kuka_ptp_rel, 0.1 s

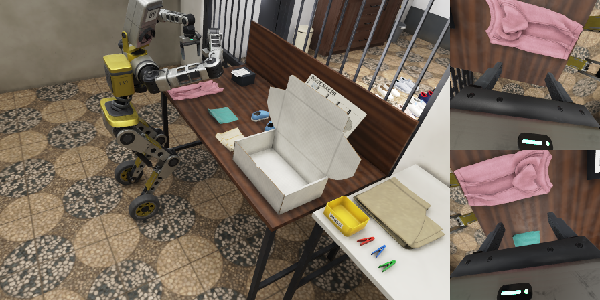R joints 110 29 -88 94 108 -93 -25, 443 -73 983, 5 11 -99, 100 3 6, 90. L joints 115 40 -92 108 112 -91 -20, 400 118 982, 5 -10 -99, -100 -2 -5, 90. Torso joints 289. Base. Camera -378 -1591 1824, 41 64 -64, 87 -48 8

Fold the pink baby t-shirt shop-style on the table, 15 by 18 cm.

R: PTP_REL {A1 -0.28, A2 -0.26, A3 -0.10, A4 -0.30, A5 -0.31, A6 0.23, A7 -0.22}
R: GRIP(80.7)
L: PTP_REL {A1 -0.30, A2 -0.18, A3 -0.09, A4 -0.23, A5 -0.25, A6 0.19, A7 -0.30}
L: GRIP(80.6)
